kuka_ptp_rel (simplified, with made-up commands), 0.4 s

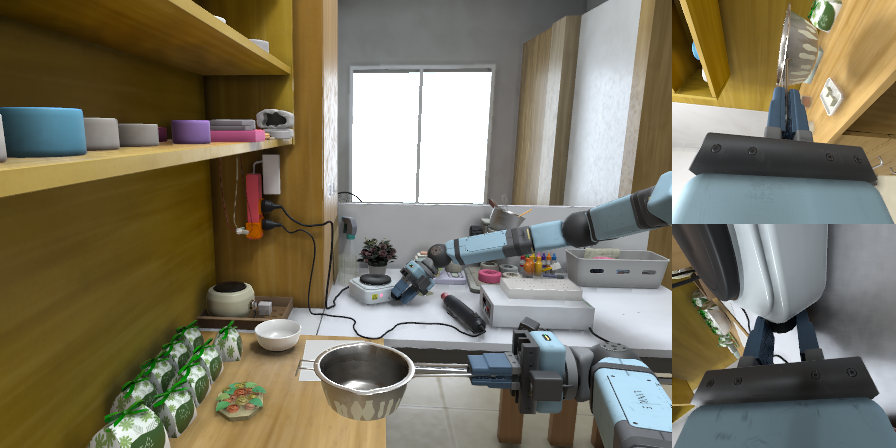R joints 30 64 -39 60 114 -41 -157, 646 -707 28, 67 29 -69, -57 -39 -72, 29. L joints 64 28 -100 125 -29 -105 4, 511 83 214, 100 9 -3, -3 0 -100, 4. Torso joints 266. Camera 596 695 535, 17 -96 -20, -98 -18 0

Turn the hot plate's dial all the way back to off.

R: PTP_REL {A1 2.01, A2 0.34, A3 -2.52, A4 0.24, A5 -3.70, A6 -0.73, A7 3.52}
R: GRIP(26.4)
L: GRIP(0.0)
